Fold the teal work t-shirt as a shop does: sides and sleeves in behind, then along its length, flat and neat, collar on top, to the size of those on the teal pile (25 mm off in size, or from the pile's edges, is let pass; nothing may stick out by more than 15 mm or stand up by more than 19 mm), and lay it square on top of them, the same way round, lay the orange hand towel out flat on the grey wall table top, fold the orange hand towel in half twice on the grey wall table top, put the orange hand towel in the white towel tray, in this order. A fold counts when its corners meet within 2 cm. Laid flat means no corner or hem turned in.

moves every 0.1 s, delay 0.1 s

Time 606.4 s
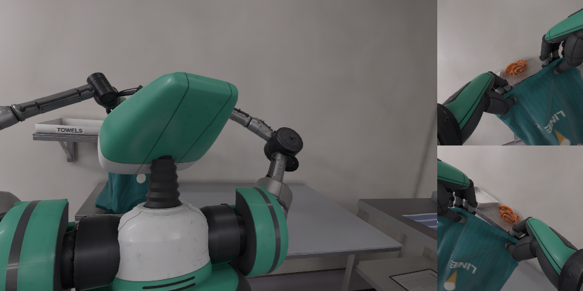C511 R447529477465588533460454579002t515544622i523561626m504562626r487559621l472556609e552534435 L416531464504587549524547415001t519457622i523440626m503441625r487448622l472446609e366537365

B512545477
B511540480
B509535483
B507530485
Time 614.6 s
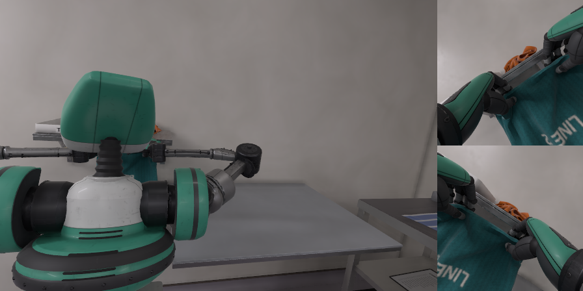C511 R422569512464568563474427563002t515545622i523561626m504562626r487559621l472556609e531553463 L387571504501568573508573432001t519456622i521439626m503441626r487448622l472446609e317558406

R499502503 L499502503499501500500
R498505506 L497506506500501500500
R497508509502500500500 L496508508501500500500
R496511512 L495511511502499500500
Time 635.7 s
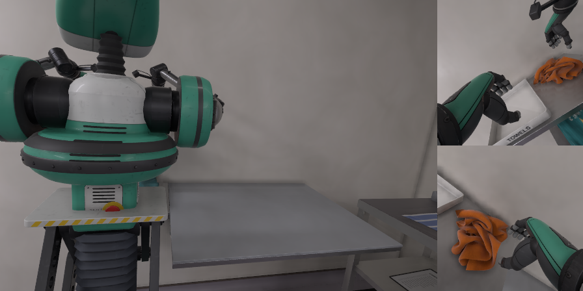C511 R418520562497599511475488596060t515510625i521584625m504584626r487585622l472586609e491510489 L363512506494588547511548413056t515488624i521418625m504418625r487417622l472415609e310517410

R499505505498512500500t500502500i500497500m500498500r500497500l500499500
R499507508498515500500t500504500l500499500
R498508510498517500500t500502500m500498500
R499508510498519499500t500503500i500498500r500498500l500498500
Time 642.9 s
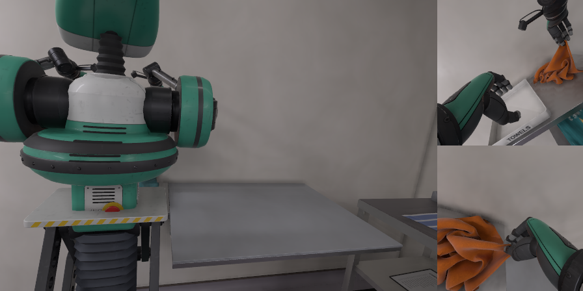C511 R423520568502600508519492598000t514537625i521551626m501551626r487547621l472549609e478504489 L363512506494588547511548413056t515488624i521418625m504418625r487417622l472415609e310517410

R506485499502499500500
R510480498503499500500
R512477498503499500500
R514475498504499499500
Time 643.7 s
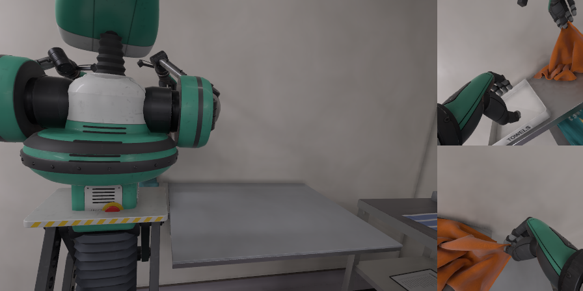C511 R432504568503598517516483597000t514537625i521551626m501551626r487547621l472549609e486500489 L363512506494588547511548413056t515488624i521418625m504418625r487417622l472415609e310517410

R519482498503499499500e518492497
R520483498504499499500e519495497
R522483498504500499500e520496496
R523484498504499500500e518499498
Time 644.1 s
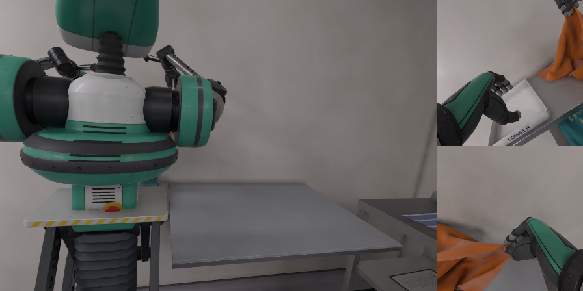C511 R440496567503597522515478596000t514537625i521551626m501551626r487547621l472549609e493498488 L363512506494588547511548413056t515488624i521418625m504418625r487417622l472415609e310517410

R524483499504499500500e520498496
R525484499503499499500
R526485498503500499500
R527484498504500500500
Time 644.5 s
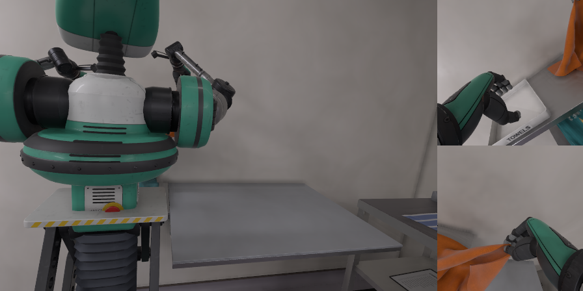C511 R450490567504596527513473595000t514538625i521551626m501551627r487547621l472549609e501497487 L363512506494588547511548413056t515488624i521418625m504418625r487417622l472415609e310517410

R528486498504499500500
R529487498503499499500
R529488498503499499500
R529490498503500499500
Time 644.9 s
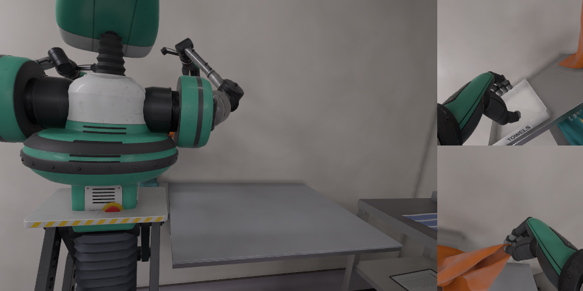C511 R461485567504595532513468594000t514538625i521551626m501551627r487547621l472549609e509497485 L363512506494588547511548413056t515488624i521418625m504418625r487417622l472415609e310517410

R529492499503500500500
R529493499502500500500i497479490
R530495499502500500500
R530497498
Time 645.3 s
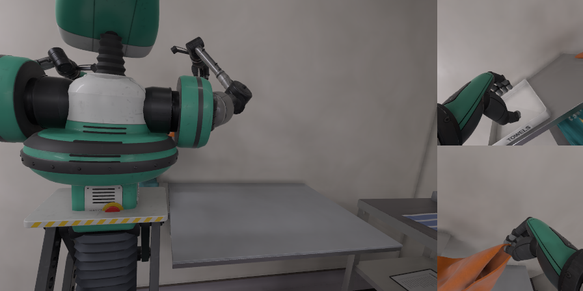C511 R473482567504593536512464593000t514538625i522551626m501551627r487547621l472549609e516499482 L363512506494588547511548413056t515488624i521418625m504418625r487417622l472415609e310517410

R530499498501500500500e520503489
R529499498501500500500
R530499498
R530499498501500500500
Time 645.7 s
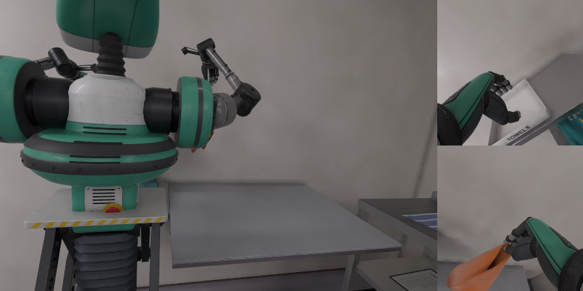C511 R485481566504593537512462592000t514538625i522551626m501551627r487547621l472549609e524500478 L363512506494588547511548413056t515488624i521418625m504418625r487417622l472415609e310517410

R530501498501500500500
R531501498
R531500498501501500500
R532500498
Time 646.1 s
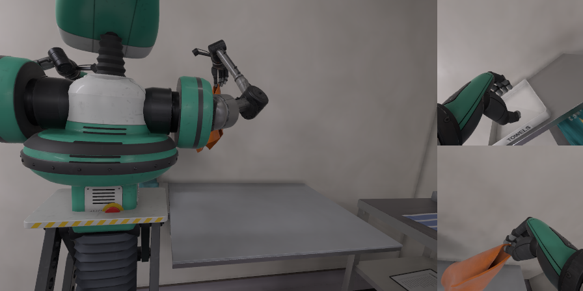C511 R498481566504592538512461591000t514538625i522551626m501551627r487547621l472549609e531502474 L363512506494588547511548413056t515488624i521418625m504418625r487417622l472415609e310517410

R532501498501501499500
R532502498
R532502498501501500500e514502487
R533502497e514502486
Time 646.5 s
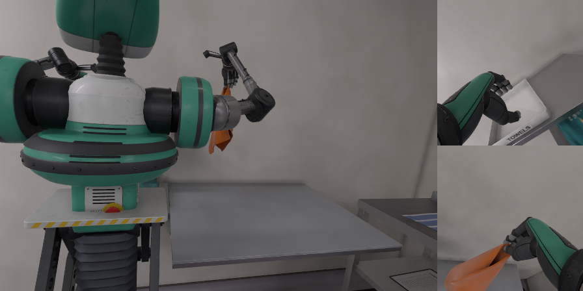C511 R510482565506592539513460591000t514538625i522551626m501551627r487547621l472549609e536504470 L363512506494588547511548413056t515488624i521418625m504418625r487417622l472415609e310517410

R533503497501502500500e514502485
R533505498
R532504498
R528503498500501500500
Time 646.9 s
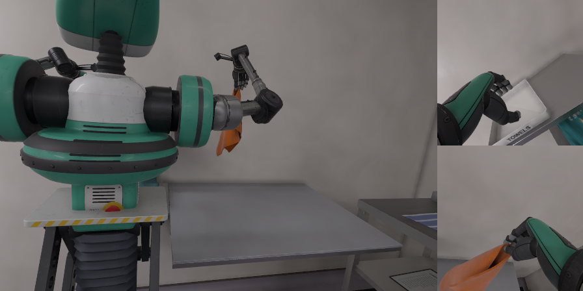C511 R524484565506591540515459590000t514538625i522551626m501551627r487547621l472549609e541505465 L363512506494588548511548413056t515488624i521418625m504418625r487417622l472415609e310517410

R522503498
R515502499500501500500
R509501499
R504500499
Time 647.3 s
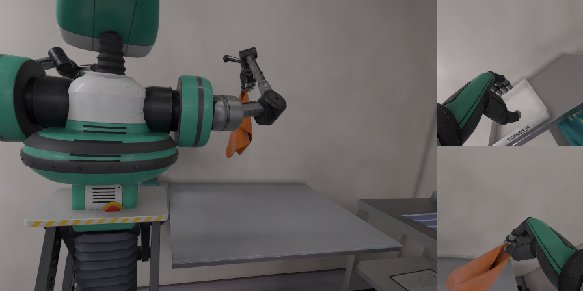C511 R532485565506591540516459590000t514538625i522551626m501551627r487547621l472549609e544506462 L363512506494588547511548413056t515488624i521418625m504418625r487417622l472415609e310517410

hold
hold
hold
hold
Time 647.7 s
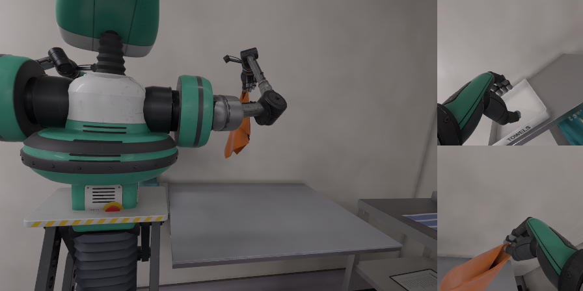C511 R533485564507591540516459590000t514538625i522551626m501551627r487547621l472549609e544506461 L363512506494588547511548413056t515488624i521418625m504418625r487417622l472415609e310517410

hold
hold
hold
hold
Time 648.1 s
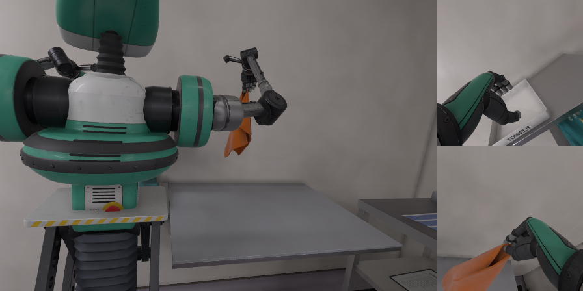C511 R533485564507591540516459590000t514538625i522551626m501551627r487547621l472549609e544506461 L363512506494588547511548413056t515488624i521418625m504418625r487417622l472415609e310517410

hold
hold
hold
hold
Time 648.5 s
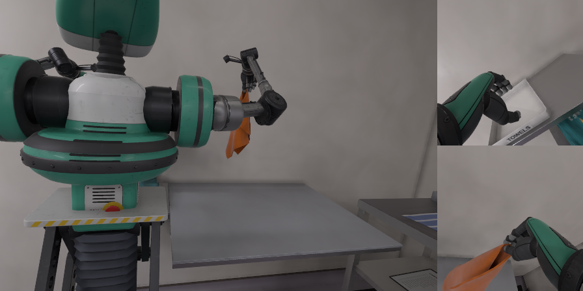C511 R533485564507591540516459590000t514538625i522551626m501551627r487547621l472549609e544506461 L363512506494588547511548413056t515488624i521418625m504418625r487417622l472415609e310517410

hold
hold
hold
hold
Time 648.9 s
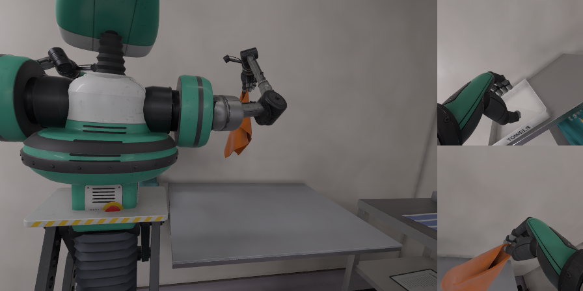C511 R533485564507591540516459590000t514538625i522551626m501551627r487547621l472549609e544506461 L363512506494588547511548413056t515488624i521418625m504418625r487417622l472415609e310517410

hold
hold
hold
hold
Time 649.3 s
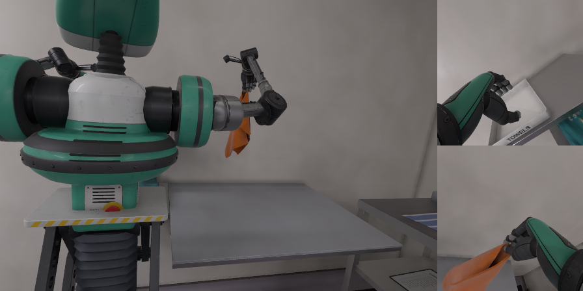C511 R533485564507591540516459590000t514538625i522551626m501551627r487547621l472549609e544506461 L363512506494588547511548413056t515488624i521418625m504418625r487417622l472415609e310517410

hold
hold
hold
hold
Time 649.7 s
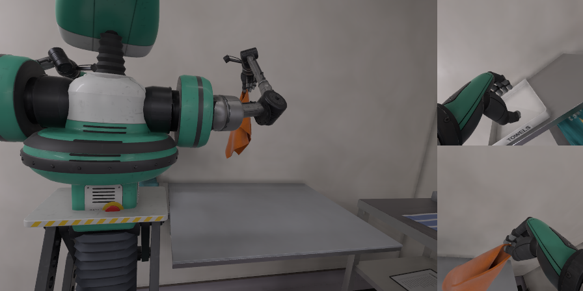C511 R533485564507591540516459590000t514538625i522551626m501551627r487547621l472549609e544506461 L363512506494588547511548413056t515488624i521418625m504418625r487417622l472415609e310517410

hold
hold
hold
hold
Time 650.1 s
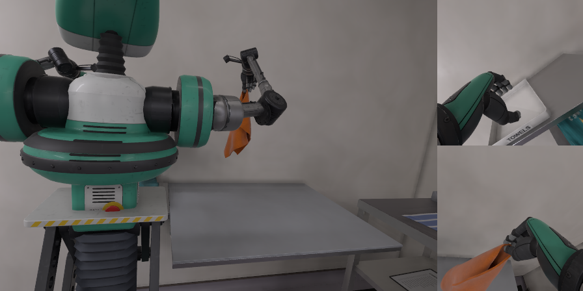C511 R533485564507591540516459590000t514538625i522551626m501551627r487547621l472549609e544506461 L363512506494588547511548413056t515488624i521418625m504418625r487417622l472415609e310517410

hold
hold
hold
hold
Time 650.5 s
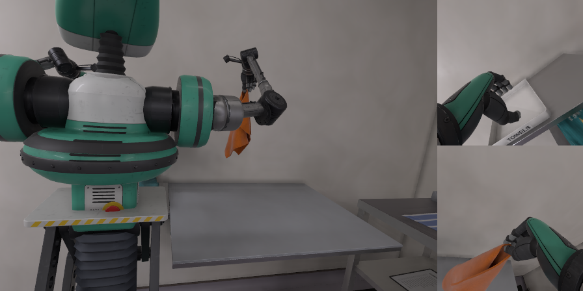C511 R533485564507591540516459590000t514538625i522551626m501551627r487547621l472549609e544506461 L363512506494588547511548413056t515488624i521418625m504418625r487417622l472415609e310517410

hold
hold
hold
hold
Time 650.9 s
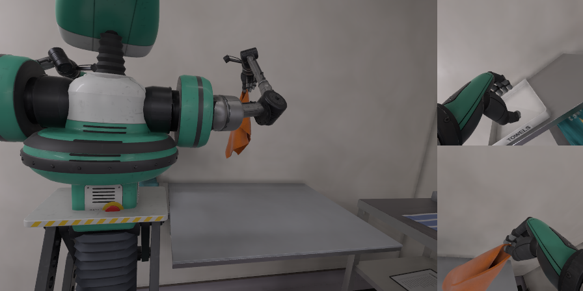C511 R533485564507591540516459590000t514538625i522551626m501551627r487547621l472549609e544506461 L363512506494588547511548413056t515488624i521418625m504418625r487417622l472415609e310517410

hold
hold
hold
hold
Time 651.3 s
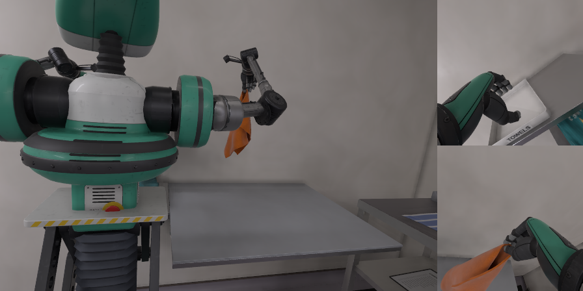C511 R533485564507591540516459590000t514538625i522551626m501551627r487547621l472549609e544506461 L363512506494588547511548413056t515488624i521418625m504418625r487417622l472415609e310517410

hold
hold
hold
hold
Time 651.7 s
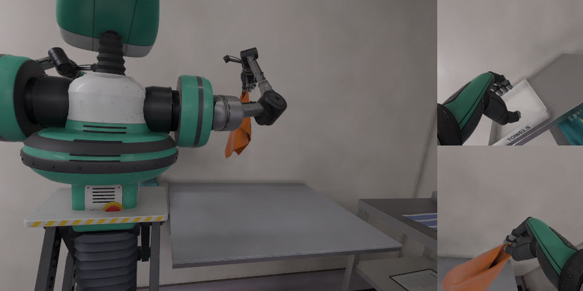C511 R533485564507591540516459590000t514538625i522551626m501551627r487547621l472549609e544506461 L363512506494588547511548413056t515488624i521418625m504418625r487417622l472415609e310517410

hold
hold
hold
hold
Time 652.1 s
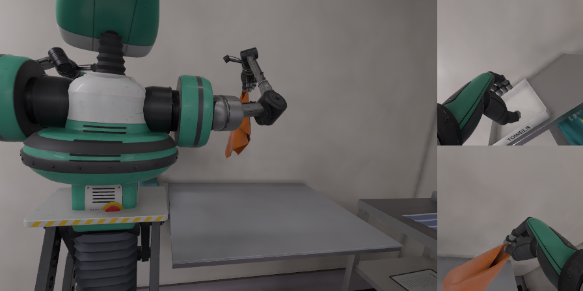C511 R533485564507591540516459590000t514538625i522551626m501551627r487547621l472549609e544506461 L363512506494588547511548413056t515488624i521418625m504418625r487417622l472415609e310517410

hold
hold
hold
hold
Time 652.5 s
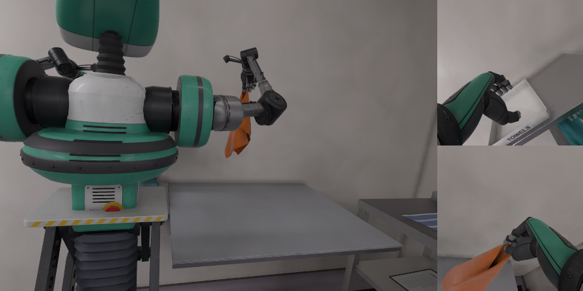C511 R533485564507591540516459590000t514538625i522551626m501551627r487547621l472549609e544506461 L363512506494588547511548413056t515488624i521418625m504418625r487417622l472415609e310517410

hold
hold
hold
hold
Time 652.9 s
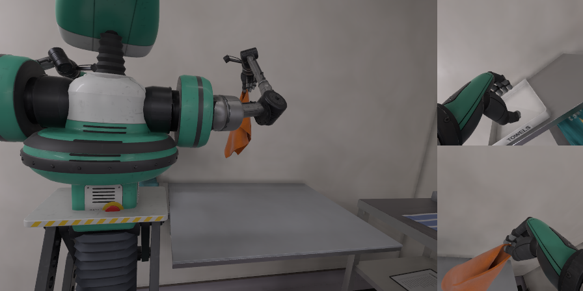C511 R533485564507591540516459590000t514538625i522551626m501551627r487547621l472549609e544506461 L363512506494588547511548413056t515488624i521418625m504418625r487417622l472415609e310517410

hold
hold
hold
hold
hold
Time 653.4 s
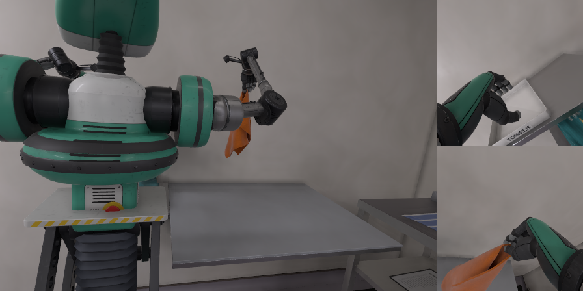C511 R533485564507591540516459590000t514538625i522551626m501551627r487547621l472549609e544506461 L363512506494588547511548413056t515488624i521418625m504418625r487417622l472415609e310517410

hold
hold
hold
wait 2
B496500500
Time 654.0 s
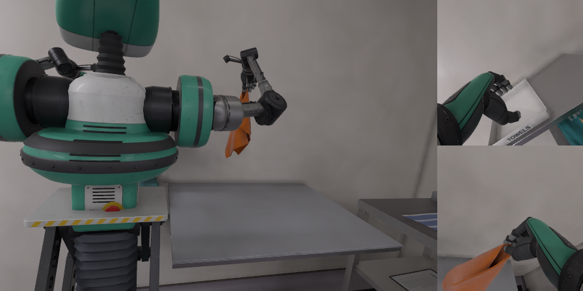C511 R533485564507591540516459590000t514538625i522551626m501551627r487547621l472549609e544506461 L363512506494588547511548413056t515488624i521418625m504418625r487417622l472415609e310517410

B485498499
B470497499
B456495498
B446494498
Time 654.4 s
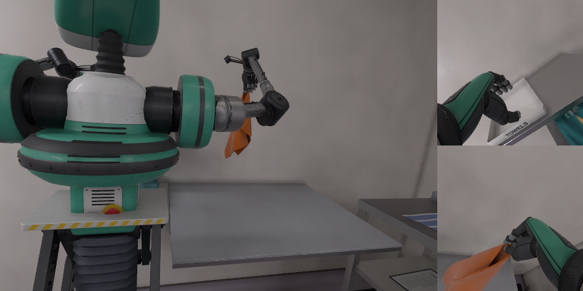C511 R535486560507592539516460590000t514538625i522551626m501551627r487547621l472549609e547506456 L365513501495588547511547412056t515488624i521418625m504418625r487417622l472415609e312517405

B440493497
B441494497
B447495497
B459496498
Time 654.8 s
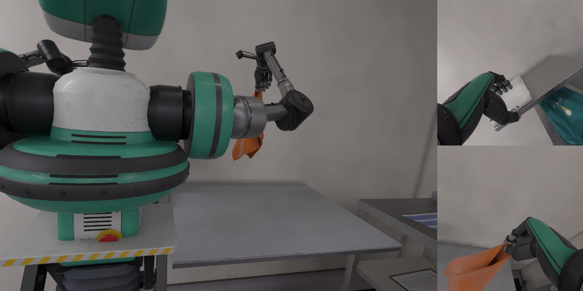C511 R546484532507591540517459590000t514538625i522551626m501551627r487547621l472549609e555506433 L376511476494588548510548413056t515488624i521418625m504418625r487417622l472415609e320517384

B473497499
R497502507
B498496500
B501491500
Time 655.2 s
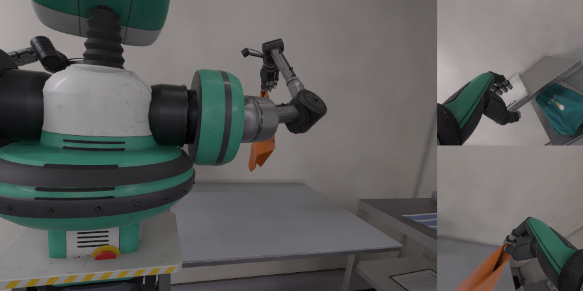C511 R550484524507591540517459590000t514538625i522551626m501551627r487547621l472549609e560506422 L379511467495588548510548413056t515488624i521418625m504418625r487417622l472415609e325517373

B500485500
B500480499
B499474499
B499469499
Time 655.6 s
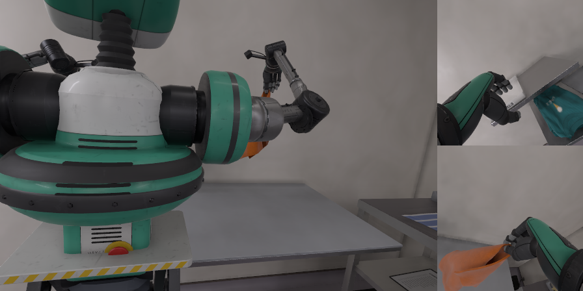C511 R555485527508591540517459590000t514538625i522551626m501551627r487547621l472549609e565506423 L385512471495588547510548413056t515488624i521418625m504418625r487417622l472415609e330517375

B500464499
B500459498
B500455498
B500451498
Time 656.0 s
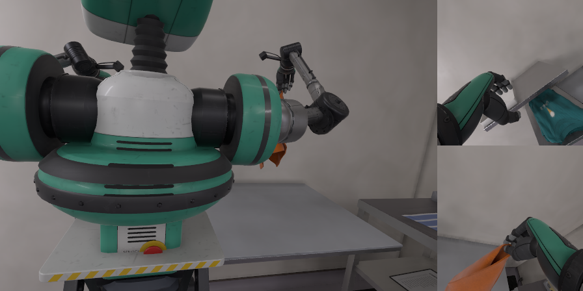C511 R570485530508591540518459590000t514538625i522551626m501551627r487547621l472549609e579506426 L400512474495588548509548413056t515488624i521418625m504418625r487417622l472415609e344517379

B500448499
B499445499
B499443498
B499441497
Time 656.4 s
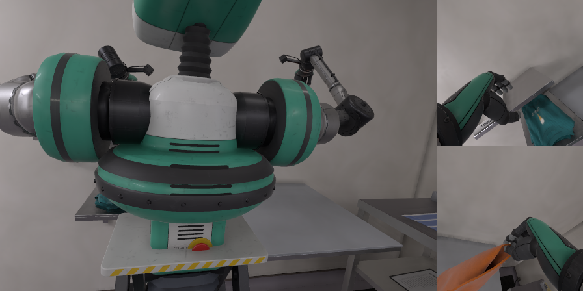C511 R592485534508591540518459590000t514538625i522551626m501551627r487547621l472549609e599506430 L422512479495588548509548413056t515488624i521418625m504418625r487417622l472415609e364517384

B499440498
B499440498
B500440498
B500441498
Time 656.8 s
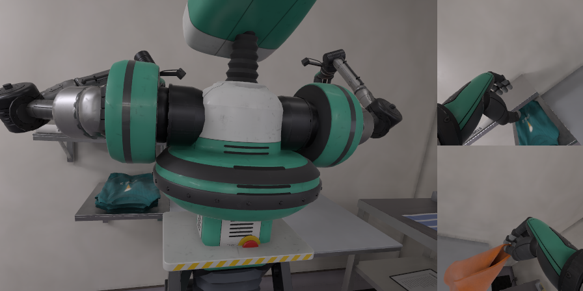C511 R617485539508591540519460589000t514538625i522551626m501551627r487547621l472549609e623506435 L446512485496588548508548413056t515488624i521418625m504418625r487417622l472415609e387517390

B499442498
B499444498
B499446498
B500449498
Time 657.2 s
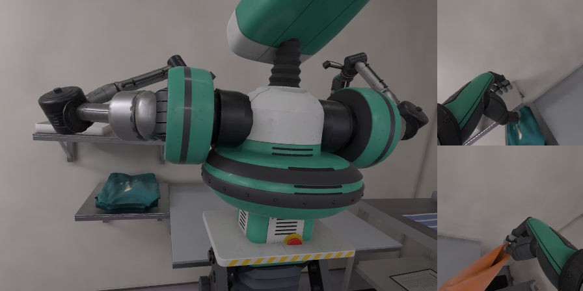C511 R641485543508591540519459589000t514538625i522551626m501551627r487547621l472549609e646506439 L469512490496588548508548413056t515488624i521418625m504418625r487417622l472415609e410517396

B499453498
B500457499
B499461499
B500466499
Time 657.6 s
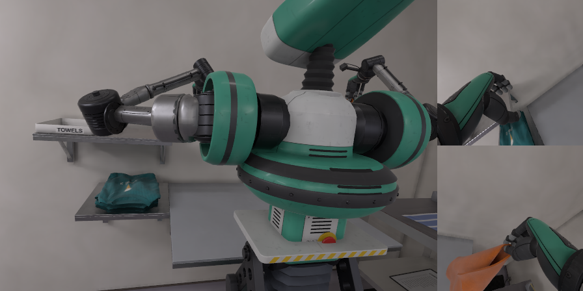C511 R660485547508591540520460589000t514538625i522551626m501551627r487547621l472549609e665506443 L488512495496588548507548412056t515488624i521418625m504418625r487417622l472415609e429517400

B499472499
B500477499
B500482499
B500488500
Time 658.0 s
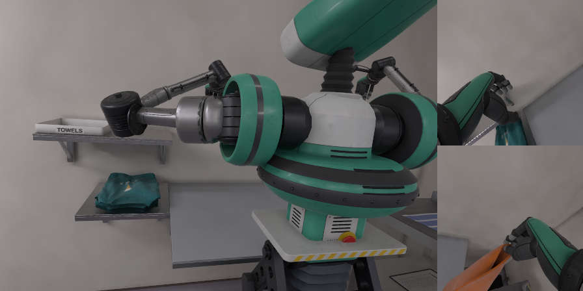C511 R672485548508591540520460589000t514538625i522551626m501551627r487547621l472549609e677506445 L500512497496588548507548412056t515488624i521418625m504418625r487417622l472415609e441517403

B500494500
hold
hold
hold
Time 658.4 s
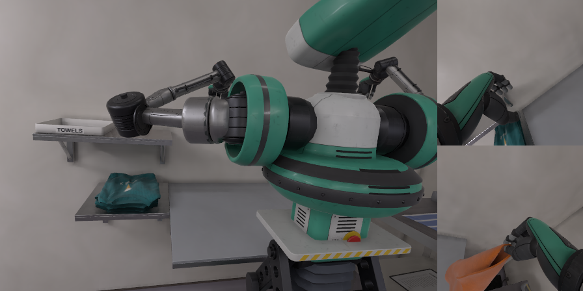C511 R674485549508591540520460589000t514538625i522551626m501551627r487547621l472549609e681506445 L502512498496588548507548412056t515488624i521418625m504418625r487417622l472415609e444517404

hold
hold
hold
hold
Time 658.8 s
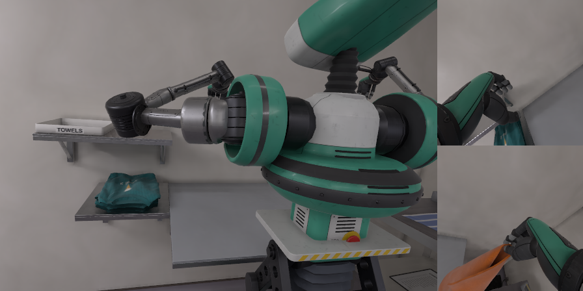C511 R673485549508591540520459589000t514538625i522551626m501551627r487547621l472549609e681506445 L501512498496588548507548412056t515488624i521418625m504418625r487417622l472415609e444517404

hold
R496499499
R493498498500499500500 L499499500
R488497496499498500500 L498499500499499500500
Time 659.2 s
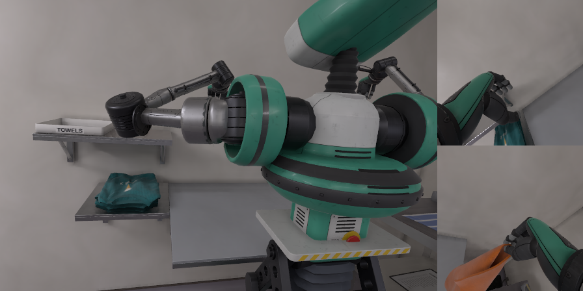C511 R672485549508591540520459589000t514538625i522551626m501551627r487547621l472549609e681506445 L501512498496588548507548412056t515488624i521418625m504418625r487417622l472415609e444517404

R483496494499497500500 L497499499498499500500
R475495492499496500500 L496498499497499500500
R469494491499495500500 L494498499497499499500l500499500
R466493490499495501500 L494498500497498499500
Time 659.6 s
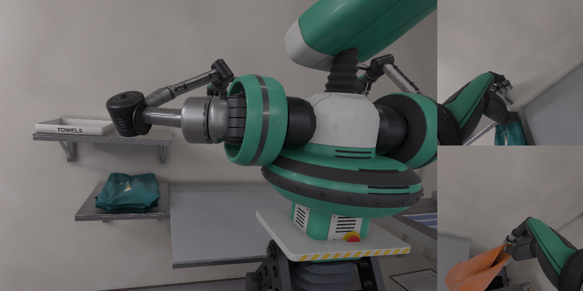C511 R665484546507592539516461591000t514538625i522551626m501551627r487547621l472549609e680506446 L500511497496589545508545411056t515488624i521418625m504418625r487417622l472415609e444516404

R466493489498495501500 L494498500497498500500
R467494488498495500500 L495498500497498500500
R466495488498495500500 L495498499496499500500t500501500i500499500m500499500r500499500
R466495488498495500500 L495498499496499499500
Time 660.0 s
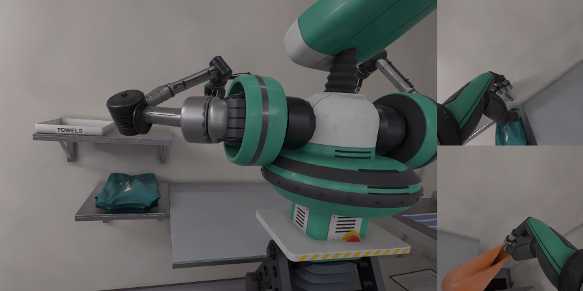C511 R651481541504593537509462592000t514538625i522551626m501551627r487547621l472549609e678505448 L498511497495591541511541410056t515489624i521418625m504418625r487417622l472414609e445516405

R466495488498494501500 L494498499497498499500
R466496488499494500500e495494505 L494498500497498500500
R466497488499495500500 L494498500497498500500
R467498487498495500500 L495498499496499500500
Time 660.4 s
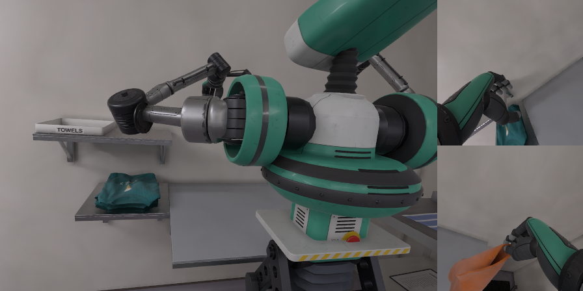C511 R637480536501593536502464593000t514538625i522551626m501551627r487547621l472549609e676504450 L495510497495593536513537408057t514489624i521417625m504417625r487417622l472414609e445515406

R466498487498495501500 L494498499496499499500
R466498487499495500500 L494498500497498500500
R466499487499495500500 L494498500497498500500i500499500m500499500r500499500l500499500
R466499487498495500500 L494498500497498500500
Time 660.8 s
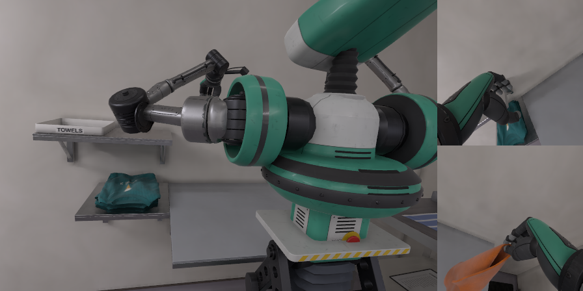C511 R624480531499594534496466594000t514538625i522551626m501551627r487547621l472549609e673502453 L493510496495595532516532407057t514489624i521417625m504417625r487416622l472414609e445514407

R466500487498495500500 L495498499496498499500
R467499486499495500500 L495498499
R467499485499495500500 L494498500497499500500t501501500
R466499485498495500500e488493509 L494498500497498500500
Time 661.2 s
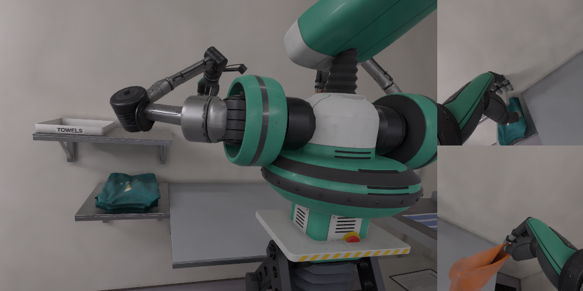C511 R610480525497594533490467594000t515538625i522551626m501551627r487547621l472549609e669501457 L491509496496596528518528406058t514489624i521416625m504416625r487416622l472413609e446513408

R466500485498494500500e489494508 L495498499496498500500
R468499486499495500500e488493508 L495499499496498500500
R469500486499495500500 L495499499497499500500
R473499487499496500500 L495499500497499499500
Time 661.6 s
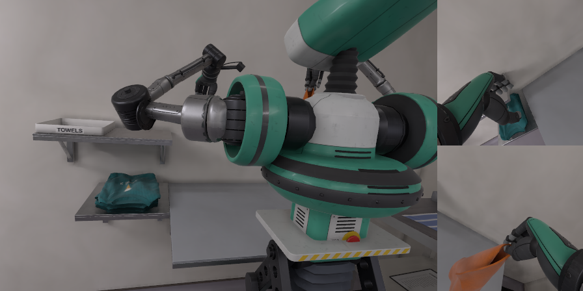C511 R597480519495595531483469594000t515538625i522551626m501551627r487547621l472549609e664499461 L489509496495597522520523405059t515490624i521416625m504416625r487416622l472413609e446512409

R478500489499497500500 L495499500t500501500
R485499493499498500500 L498499500499499500500
R491499496499498500500 L499498500
R496499498 L500499500
